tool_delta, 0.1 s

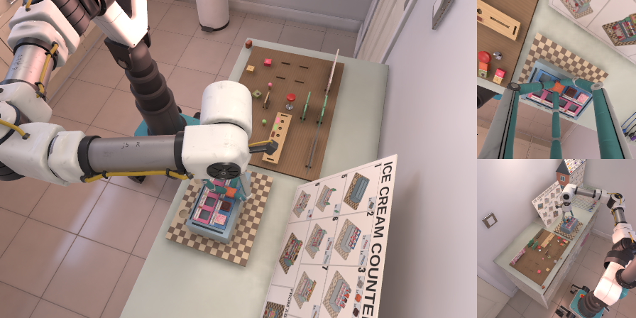R -40 656 275, -3 100 -2, -36 -3 -93, 17, tips 0 -11 198, 15 7 200, -15 7 199. Base. Camera 1615, -3 88 48, 100 4 0

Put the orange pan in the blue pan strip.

R500500505500500500485t500502499i490498497m510498498 B500500500
